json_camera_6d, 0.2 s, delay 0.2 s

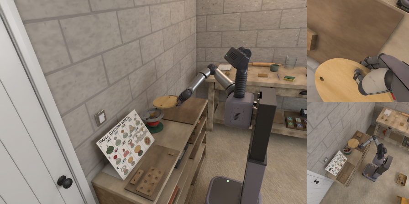R 193 -18 1619, -58 -19 79, 29 86 42, 6, tips 19 52 91, 18 71 105, 4 69 106, -11 68 103. Base. Camera 976, -11 -88 -47
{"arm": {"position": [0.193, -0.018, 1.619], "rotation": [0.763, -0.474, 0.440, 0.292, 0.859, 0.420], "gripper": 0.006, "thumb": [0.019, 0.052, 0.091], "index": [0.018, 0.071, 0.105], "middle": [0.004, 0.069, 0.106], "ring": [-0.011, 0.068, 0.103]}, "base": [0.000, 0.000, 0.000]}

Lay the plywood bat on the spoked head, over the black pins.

{"arm": {"position": [0.120, 0.004, 1.559], "rotation": [0.757, -0.474, 0.451, 0.290, 0.861, 0.417], "gripper": 0.000, "thumb": [0.021, 0.067, 0.076], "index": [0.018, 0.058, 0.104], "middle": [0.004, 0.058, 0.103], "ring": [-0.010, 0.062, 0.102]}, "base": [0.000, 0.000, 0.000]}
